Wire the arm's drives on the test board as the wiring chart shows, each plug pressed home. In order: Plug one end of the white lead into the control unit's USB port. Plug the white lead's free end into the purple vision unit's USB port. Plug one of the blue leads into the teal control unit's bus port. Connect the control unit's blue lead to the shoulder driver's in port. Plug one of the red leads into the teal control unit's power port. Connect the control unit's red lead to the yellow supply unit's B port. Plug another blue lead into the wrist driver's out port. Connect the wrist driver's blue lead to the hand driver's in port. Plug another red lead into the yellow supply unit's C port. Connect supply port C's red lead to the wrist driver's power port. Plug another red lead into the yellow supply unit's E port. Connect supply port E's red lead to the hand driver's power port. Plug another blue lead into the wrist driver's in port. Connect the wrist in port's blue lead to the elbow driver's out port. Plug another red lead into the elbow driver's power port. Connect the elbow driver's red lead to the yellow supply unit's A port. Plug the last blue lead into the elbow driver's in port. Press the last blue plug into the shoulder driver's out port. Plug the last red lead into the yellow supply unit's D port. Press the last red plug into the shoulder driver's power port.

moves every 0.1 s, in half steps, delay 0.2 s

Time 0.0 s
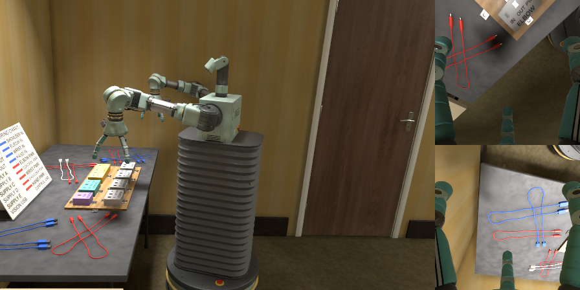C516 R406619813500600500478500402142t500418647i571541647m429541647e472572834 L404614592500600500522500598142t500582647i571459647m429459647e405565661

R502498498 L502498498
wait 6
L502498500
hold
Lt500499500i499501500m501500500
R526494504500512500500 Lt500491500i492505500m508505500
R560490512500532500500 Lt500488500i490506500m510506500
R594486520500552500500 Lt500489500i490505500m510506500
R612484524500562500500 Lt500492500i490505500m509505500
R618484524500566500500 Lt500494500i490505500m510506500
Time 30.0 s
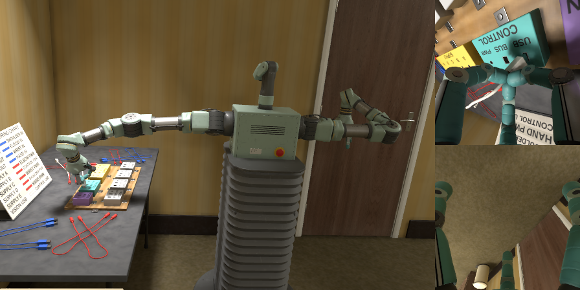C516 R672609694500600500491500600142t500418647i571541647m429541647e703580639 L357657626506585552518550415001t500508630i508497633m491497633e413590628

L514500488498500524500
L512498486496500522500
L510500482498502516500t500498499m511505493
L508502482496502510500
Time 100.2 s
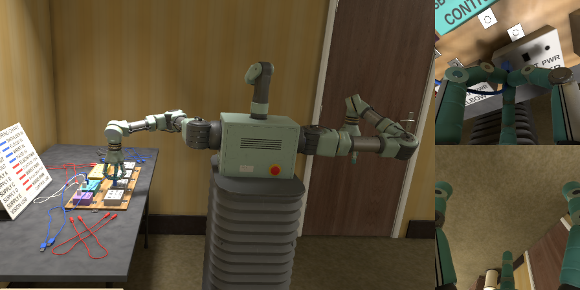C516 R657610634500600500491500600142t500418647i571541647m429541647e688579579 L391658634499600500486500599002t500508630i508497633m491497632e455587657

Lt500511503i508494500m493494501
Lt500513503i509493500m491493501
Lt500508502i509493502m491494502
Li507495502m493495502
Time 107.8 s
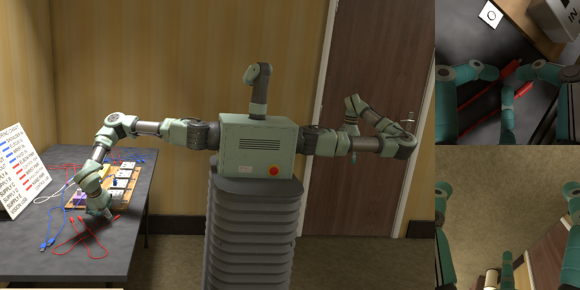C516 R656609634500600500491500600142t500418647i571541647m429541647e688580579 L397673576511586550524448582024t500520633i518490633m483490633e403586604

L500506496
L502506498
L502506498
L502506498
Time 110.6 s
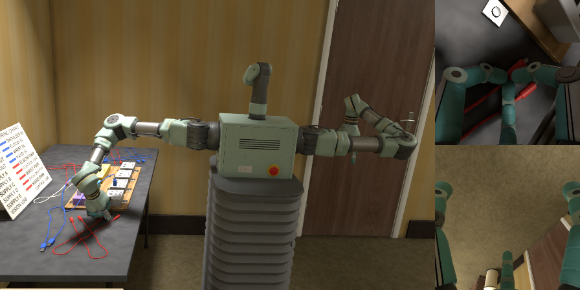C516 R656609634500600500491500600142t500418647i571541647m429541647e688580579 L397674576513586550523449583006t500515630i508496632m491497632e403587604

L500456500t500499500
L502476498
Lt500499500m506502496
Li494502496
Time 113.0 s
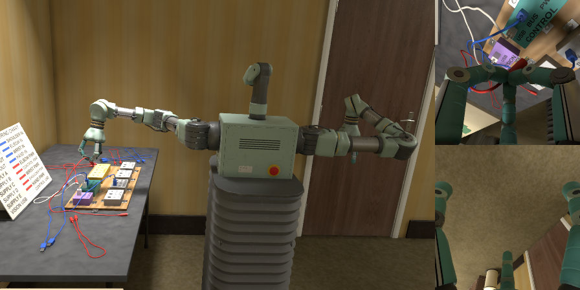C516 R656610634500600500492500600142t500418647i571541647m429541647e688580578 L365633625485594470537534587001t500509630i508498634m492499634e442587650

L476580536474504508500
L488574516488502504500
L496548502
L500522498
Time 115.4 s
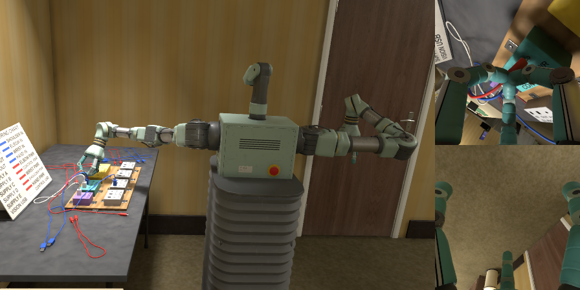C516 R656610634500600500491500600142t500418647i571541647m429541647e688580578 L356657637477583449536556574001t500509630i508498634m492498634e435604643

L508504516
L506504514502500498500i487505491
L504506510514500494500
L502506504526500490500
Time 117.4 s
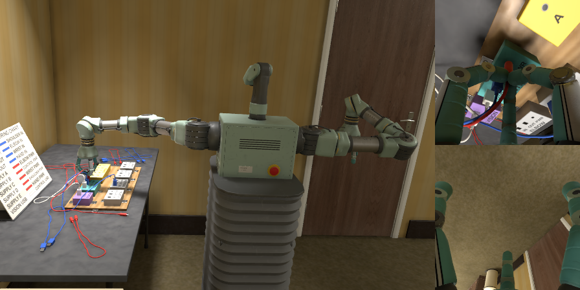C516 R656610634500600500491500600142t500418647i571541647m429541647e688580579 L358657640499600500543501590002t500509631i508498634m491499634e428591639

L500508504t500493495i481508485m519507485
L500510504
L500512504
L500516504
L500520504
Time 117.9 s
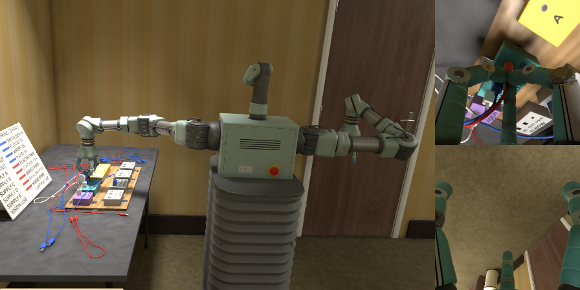C516 R657610634500600500491500600142t500418647i571541647m429541647e688580578 L358657640499600500543501590002t500509630i508498634m491499634e427591639

L500524502
L500524502
L500524502
L500526502
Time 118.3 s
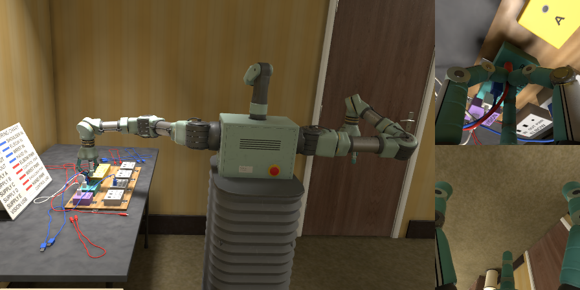C516 R657610634500600500492500600142t500418647i571541647m429541647e688580579 L358659641499600500543501590002t500509630i509498634m491499634e427592639

hold
L500524502
L500516502
L500508502i481507486m519507487
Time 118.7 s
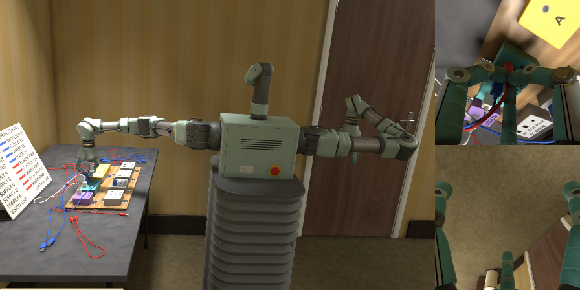C516 R657610634500600500491500600142t500418647i571541647m429541647e688580579 L358659641498600500543501590003t500510630i509498633m491499633e427592639

L500506502t500496498i488504491m513504491
Lt500504500i499497496m501497496
Lt500509503i508492499m493492499
Lt500511504i509491500m491491500
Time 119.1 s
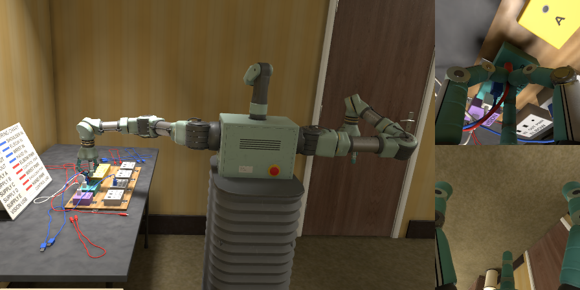C516 R656610634500600500491500600142t500418647i571541647m429541647e688580579 L358659641499600500543501590003t500510630i509498634m491499633e427592639

Lt500507502i510492501m491492501
Li504497500m495496501
Li501500500m499499500
hold
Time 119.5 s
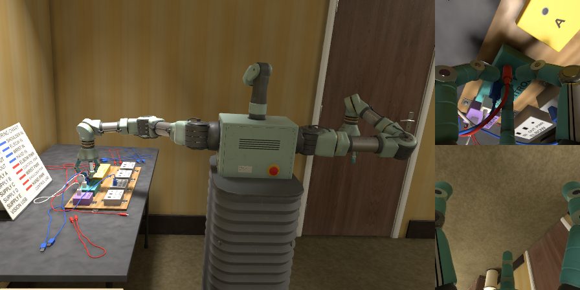C516 R656609634500600500492500600142t500418647i571541647m429541647e688580578 L358660641499600500543500590025t500520633i517489632m482490632e427592639

Lm501501500
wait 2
L500460498t500508500i508496500m492496500
L502420496500502498500t500514503i515491506m485491506
L510388486500512494500t500517510i518489513m482489513
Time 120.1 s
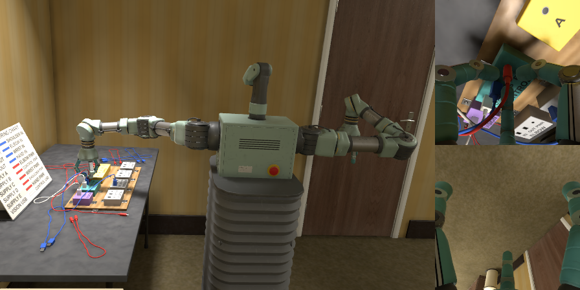C516 R656609634500600500492500600142t500418647i571541647m429541647e688580578 L358660641499600500543500590025t500521633i518490632m483490632e427592639

L522386470500524488500t500514512
L540402446502536484500t500508508
L556428424502540480500m498499502
L570460408502542478500
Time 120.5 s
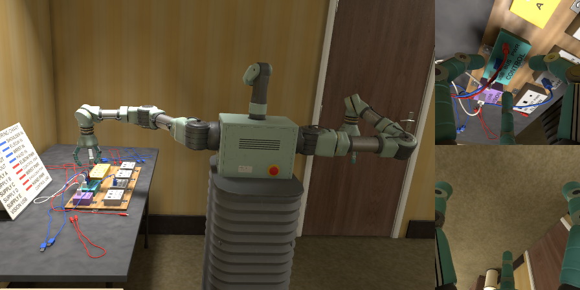C516 R656609634500600500491500600142t500418647i571541647m429541647e688580578 L360641638504600500552498586067t500540644i536479645m464479644e428581640

L578482400504542478500
L580496396506542478500t500502500
L580500396506540480500
L580500394508540480500
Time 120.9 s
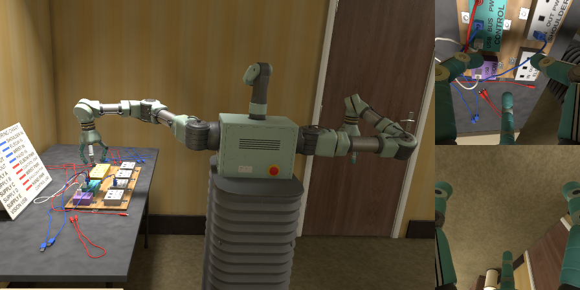C516 R656609634500600500492500600142t500418647i571541647m429541647e688580578 L373634622516599500572488569069t500542645i537478645m463478645e430574641

L580500396508540478500
L580500394510540478500
L580502394510540478500
L578510396512540480500e476556478
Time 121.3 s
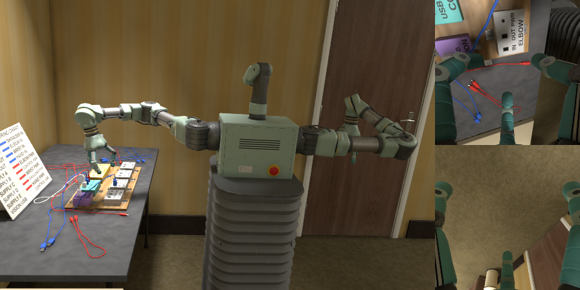C516 R656610634500600500492500600142t500418647i571541647m429541647e688580578 L388634603529596499584475548070t500543645i537478645m463478645e429577641

L576522400514540480500e472572470
L566550414516538478500e476588468
L552578430516538478500e482598464
L530598456516536480500
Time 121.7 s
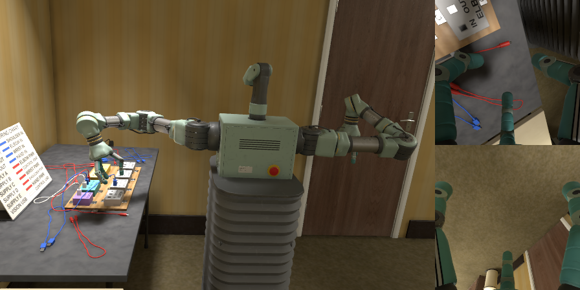C516 R656610634500600500491500600142t500418647i571541647m429541647e688580578 L402636584540592499589461522070t500543645i537478645m463478645e425586638

L514602476516530484500
L504592492510520490500
L502572496
L500544498
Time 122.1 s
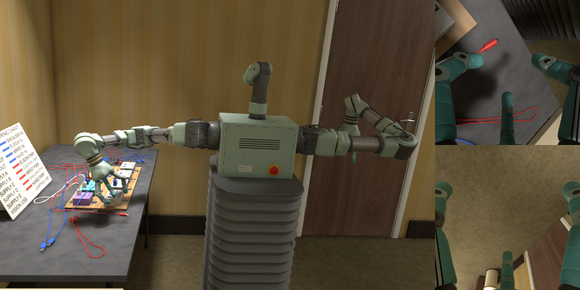C516 R656609634500600500491500600142t500418647i571541647m429541647e688580578 L408654577551586498586449499070t500543645i537478645m463478645e423602632

L500518498500500500500
hold
hold
L524502504500502500500
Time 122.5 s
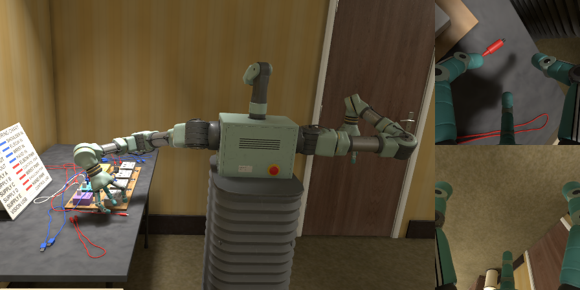C516 R656609634500600500491500600142t500418647i571541647m429541647e688580578 L408662576552586498585448496070t500543645i537478645m463478645e423609630

L546510508
L550522510500504502500
L538530506502504502500
L520534502
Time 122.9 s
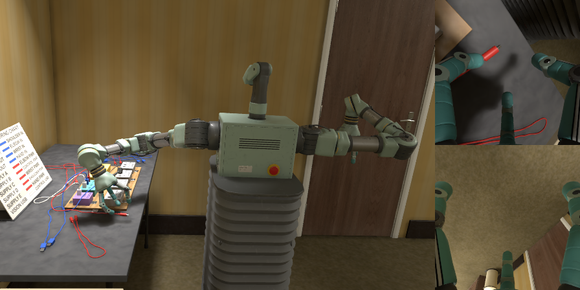C516 R656609634500600500492500600142t500418647i571541647m429541647e688580578 L413663577552586497585448496070t500543645i537478645m463478645e426610632

L508532498
L500528498
L498524498t500496496i496502495m504502495
L500518494t500491492i490506487m511506487
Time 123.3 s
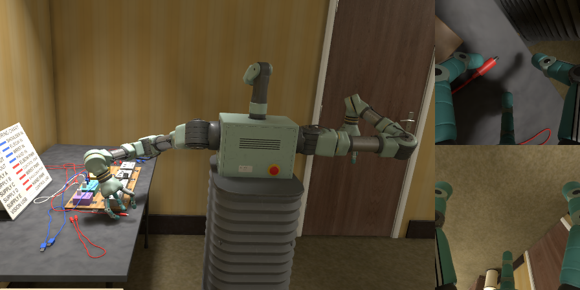C516 R656610634500600500491500600142t500418647i571541647m429541647e688580578 L417669578551586497586449494070t500543645i537478645m463478645e430615634

L500512490t500488488i490506488m510506488e504518494
L500508484t500489491i491505493m509506493
L500508480i491505498m508505498
L500508486500500500500i495503500m505503500
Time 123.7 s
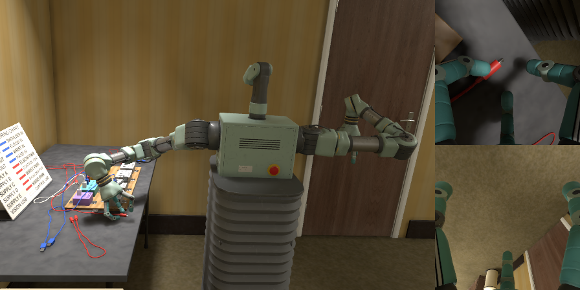C516 R656610634500600500492500600142t500418647i571541647m429541647e688580578 L417673577551586497586449494047t500532635i527484634m473484634e431617633

L502508496t500497500i495503500m505503500
L502508502t500495500i496502500m504502500
L502508504i499501500m501501500
L500504504t500496498i496502497m504502497
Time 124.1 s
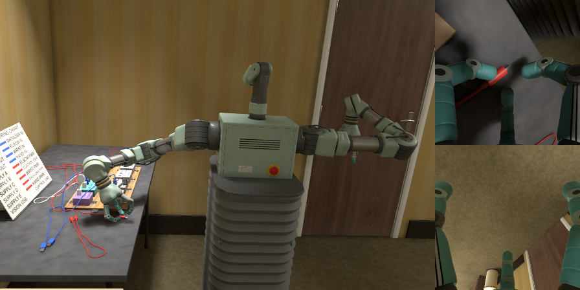C516 R656609634500600500492500600142t500418647i571541647m429541647e688580578 L417675575551586497586449494032t500526633i520488633m480488633e430620631

L498502506t500493496i491505494m509505494
L498500506t500490495i487508491m513508491
L498500506t500491496i489507493m512507493
L498500504t500503503i505496504m495496504
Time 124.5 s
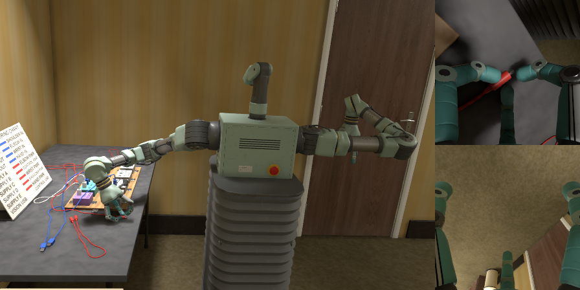C516 R656610634500600500491500600142t500418647i571541647m429541647e688580578 L417676576551586497586449494017t500519630i513492629m486492629e431620632

L496500504
L496502506t500506504m490493507
L494504506m492493506
L486504504m494492506
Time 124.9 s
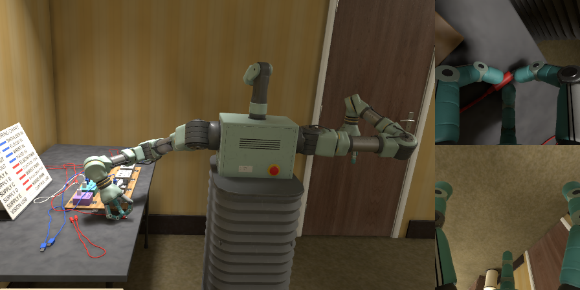C516 R656610634500600500491500600142t500418647i571541647m429541647e688580578 L416675577551586496586449494018t500519632i515492631m487495628e431619632

L478502500m498497502
L472500498m500499500
L472502498m501500500
L480500498
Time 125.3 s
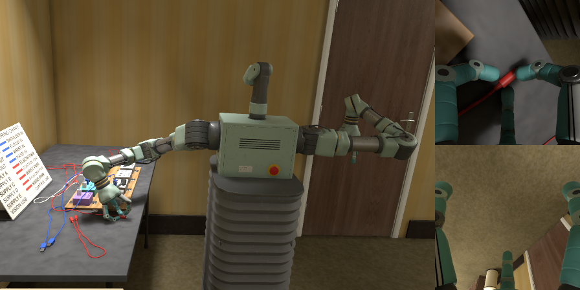C516 R656610634500600500492500600142t500418647i571541647m429541647e688580578 L414676578551586496586449494025t500520632i517490632m481490633e430619632

hold
L498500500
hold
hold
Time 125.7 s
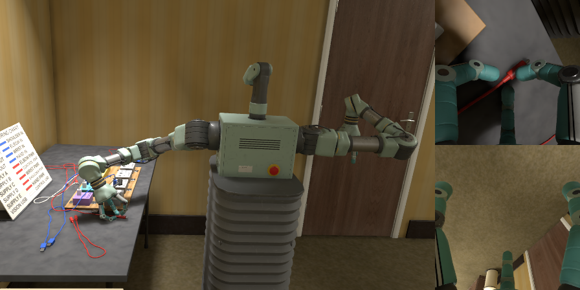C516 R656610634500600500492500600142t500418647i571541647m429541647e688580578 L411676578551586497586449494024t500520632i517490632m482491632e428618630

L502502498i500500501m501498501
L504502498
L504504498500502498500
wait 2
Lm499498501
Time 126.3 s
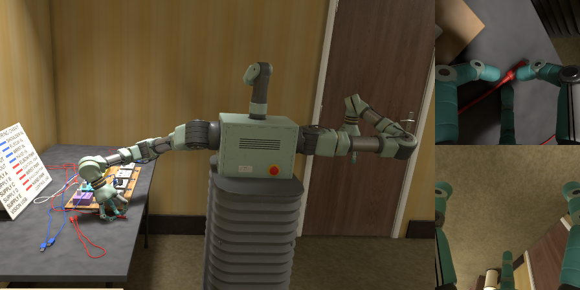C516 R656610634500600500491500600142t500418647i571541647m429541647e688580578 L411676578551586496586449494023t500520633i517491632m484491632e428618630

Lt500495500i496502501m504502501
hold
Lt500495500i496502500
Lt500501500i495502500m504502500
Li495502500m505503500
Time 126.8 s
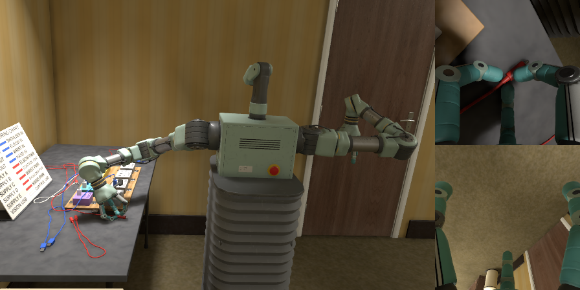C516 R656610634500600500491500600142t500418647i571541647m429541647e688580578 L411676578551586496585448493016t500517632i514493633m487493633e429618630

L500504498i495502500m505503500
Li495502500m501500500
Li499500499m501500499
Lt500497499i497502497m504502497
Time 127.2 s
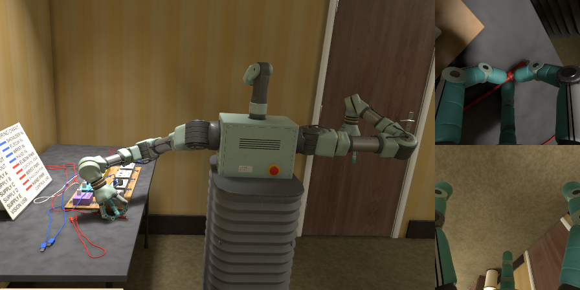C516 R656610634500600500491500600142t500418647i571541647m429541647e688580578 L411677578551586496585448493010t500518632i509495633m490495633e429618630

Lt500496499i495502496m506503496
hold
L500500500
L500496500
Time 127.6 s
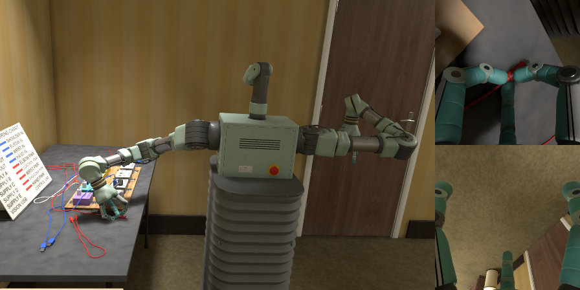C516 R656610634500600500491500600142t500418647i571541647m429541647e688580578 L411677578552586496585448493008t500516631i508496632m490495633e429618630

L502488498
L502478498i496502497m505502497
L500466498i496501498m505501498
L500454498
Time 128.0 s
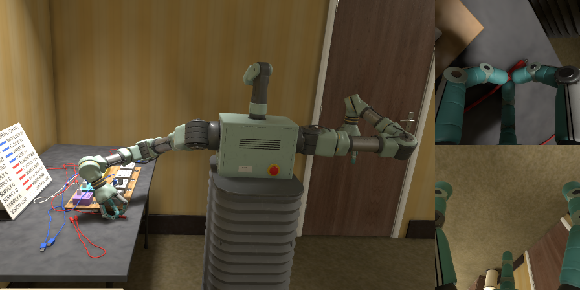C516 R656609634500600500492500600142t500418647i571541647m429541647e688580578 L411676578552586496585448493007t500514631i508496632m491496632e429618631

L500442498
L500446498m505502497
L500466498
hold
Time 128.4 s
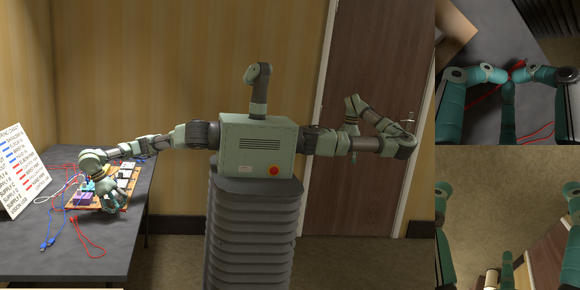C516 R656609634500600500491500600142t500418647i571541647m429541647e688580578 L411667578551586496586449493006t500514631i509496633m491496633e428614632

hold
hold
hold
L500464498t500499500i494502497m506502497
L500426498t500497499i492503495m508503495
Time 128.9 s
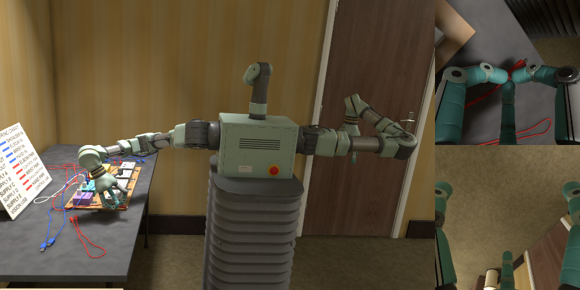C516 R656609634500600500491500600142t500418647i571541647m429541647e688580578 L411665578552586496585448493006t500514631i509496633m491496633e427611633

L500394498
L502382498e486438508
L500378498t500497499i491504494m510504494e484424506
L496376498t500497499i490504493m511505493e484412504
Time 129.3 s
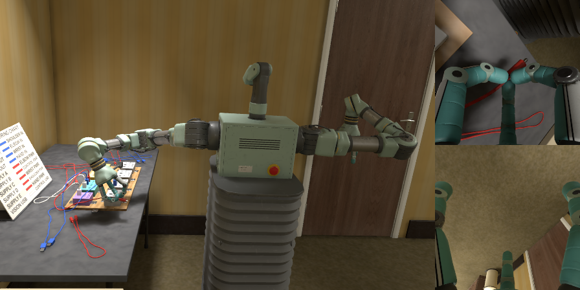C516 R656609634500600500492500600142t500418647i571541647m429541647e688580578 L411654578551586496585449493005t500513631i508497633m491496633e425605634

L480380496t500496498i489505492m511505492e478398494
Re498496502 L458390494i488504492m512504492e476386484
L428416490e468392466
L402444486
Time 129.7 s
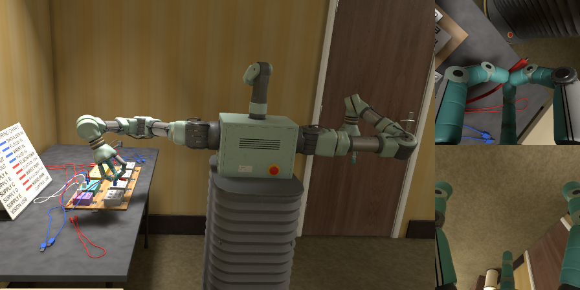C516 R656609634500600500491500600142t500418647i571541647m429541647e688580578 L410632578551586496586449493002t500510629i509499633m492498633e422589635

L386470484
L380486486t500497499
L386498488
L396500490
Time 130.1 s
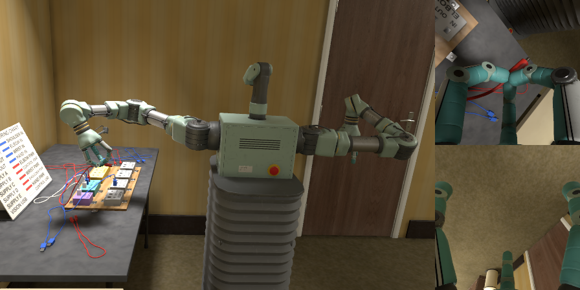C516 R656610634500600500492500600142t500418647i571541647m429541647e688580578 L394619577552585496585448493002t500510629i509499633m492499633e415572625

L414500490
L430500492i487503492
L458498496
L482498498
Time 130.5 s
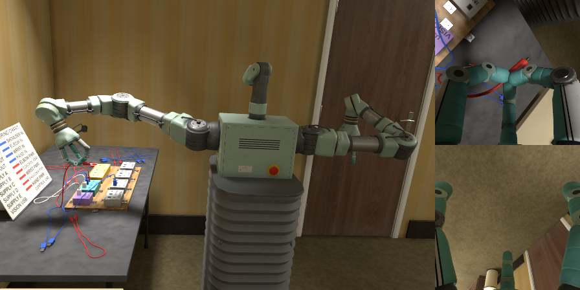C516 R656609634500600500492500600142t500418647i571541647m429541647e688580578 L374619575552585496585447493002t500510630i509499633m492499633e406565608

Lt500498500i489503493m511503493
Lt500499500i490502494m510502494
L502498498500500502500
L502498498
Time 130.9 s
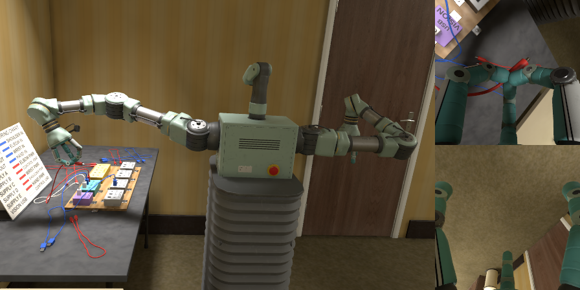C516 R656609634500600500491500600142t500418647i571541647m429541647e688580578 L369619574552585496585448493002t500510630i508499634m492499634e403564601

hold
hold
B503500500
B513500500
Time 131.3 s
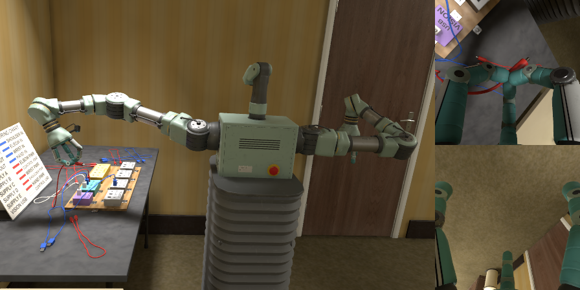C516 R656609634500600500491500600142t500418647i571541647m429541647e688580578 L369619574551586496586449494002t500510630i508499634m492498634e404564602

B526500501
B538500501
B547500501
B551500501
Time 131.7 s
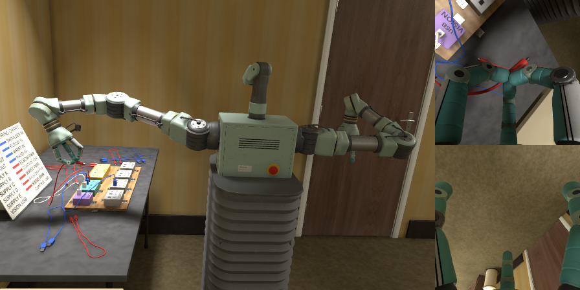C516 R656609637500600500491500600142t500418647i571541647m429541647e687580584 L369619578551586497586449493002t500510630i508499634m492498634e403564607

B550500502
B544500501
B535500501
B523501501
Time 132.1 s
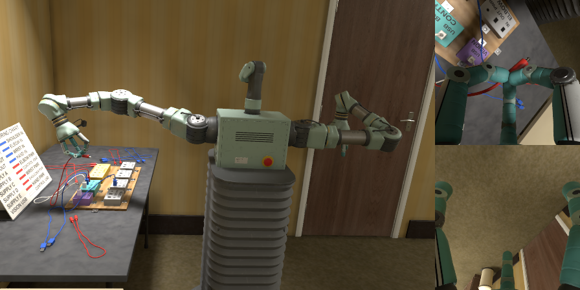C516 R653610662500600499491501600142t500418647i571541647m429541647e685580606 L366619601551586496586449494002t500510630i508499634m492498634e401564628

B510501500
hold
hold
hold
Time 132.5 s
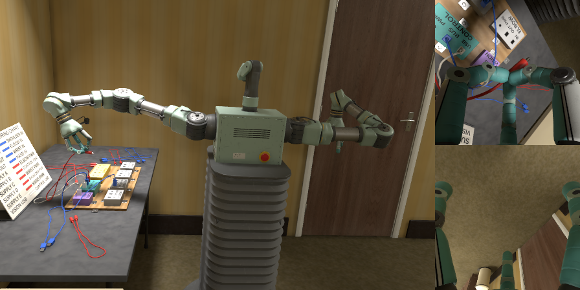C516 R652610672500600499491501600142t500418647i571541647m429541647e684580616 L365619611551586496586449494002t500510630i508499634m492498634e400564638

hold
hold
hold
hold
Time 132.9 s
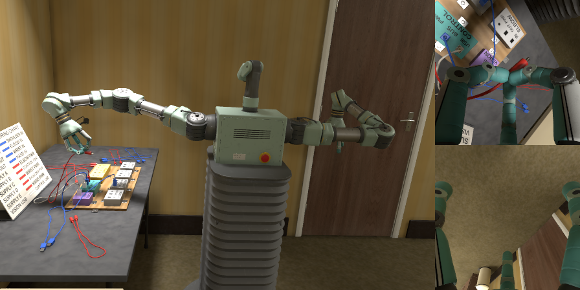C516 R652609671500600500491500600142t500418647i571541647m429541647e684580616 L365619610551586496586449494002t500510630i508499634m492498634e400564638

hold
hold
hold
hold
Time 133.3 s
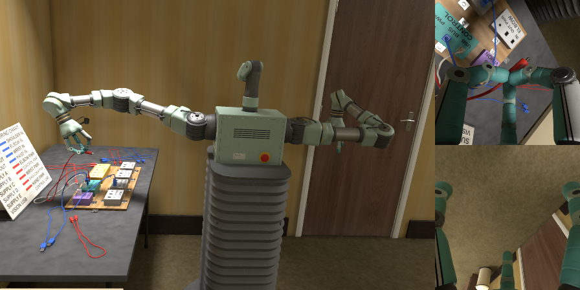C516 R652609671500600500491500600142t500418647i571541647m429541647e684580616 L365619610551586496586449494002t500510630i508499634m492498634e400564638

hold
L496496530488490510500
L490496562476478520500
L486494590468470528500
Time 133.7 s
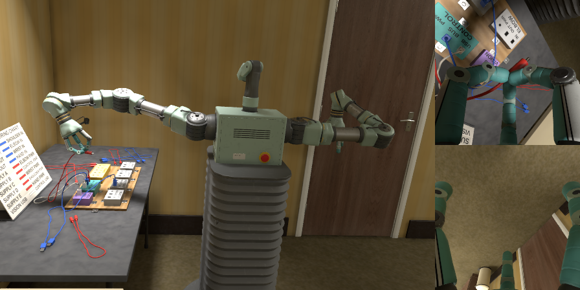C516 R652609671500600500491500600142t500418647i571541647m429541647e684580616 L365619610551586496586449494002t500510630i508499634m492498634e400564638

L486496594466468532500
L484496594466466534500
L484496592468466534500
L484496592472464536500
